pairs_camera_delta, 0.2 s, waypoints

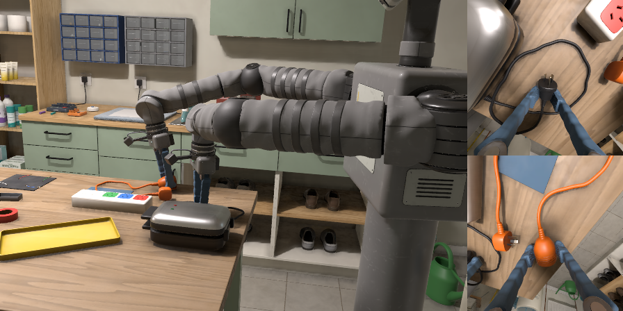R -214 85 1400, 17 96 22, -41 -13 90, 44. L -94 148 1219, -6 95 30, -34 -30 89, 25. Camera 1341, 4 -96 -26

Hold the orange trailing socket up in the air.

R: position x=+0 y=-3 z=-1 grip=-10 | L: position x=+0 y=-2 z=-1 grip=-25
